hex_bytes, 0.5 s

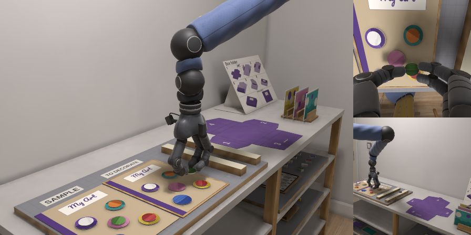R 42 432 934, 2 100 2, 66 -3 75, 24, tips 0 -26 159, 15 21 160, -15 21 160. Base. Camera 495, 0 28 96, 100 0 0

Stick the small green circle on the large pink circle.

8575FD892800800800F00800800800800800800800800800800800800
